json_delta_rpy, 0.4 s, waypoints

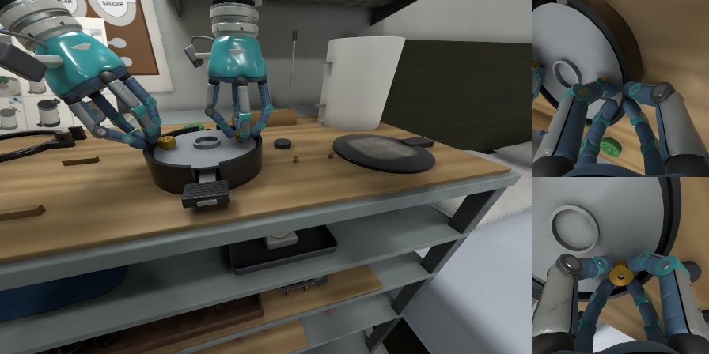R 477 41 65, 0 0 -100, 25 -97 -1, 24, tips 0 -19 122, 19 0 123, 0 19 122, -19 0 122. L 442 183 68, 11 -40 -91, -84 44 -30, 13, tips 0 13 123, 13 0 123, 0 -13 123, -13 0 123. Base. Head 0 32. Camera 166 1 165, 85 0 -52, 0 -100 0

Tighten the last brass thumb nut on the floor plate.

{"right": {"position": {"x": 1.2, "y": -0.8, "z": -0.6}, "rotation": {"roll": 0.4, "pitch": -0.1, "yaw": 49.9}, "grip": 0.23, "thumb": {"thumb_x": 0.0, "thumb_y": -2.2, "thumb_z": 1.0}, "index": {"index_x": 2.0, "index_y": 0.0, "index_z": 0.0}, "middle": {"middle_x": 0.0, "middle_y": 2.7, "middle_z": 1.0}, "ring": {"ring_x": -1.5, "ring_y": 0.0, "ring_z": 0.0}}, "left": {"position": {"x": -0.1, "y": -3.3, "z": -7.0}, "rotation": {"roll": -0.2, "pitch": 0.4, "yaw": -0.2}, "grip": 0.13, "thumb": {"thumb_x": 0.0, "thumb_y": 3.0, "thumb_z": 2.0}, "index": {"index_x": -0.1, "index_y": 0.0, "index_z": 0.0}, "middle": {"middle_x": 0.0, "middle_y": 0.1, "middle_z": 0.0}, "ring": {"ring_x": -1.8, "ring_y": 0.0, "ring_z": 1.8}}, "base": {"forward": -0.5, "left": 0.1, "turn_left": -0.1}}
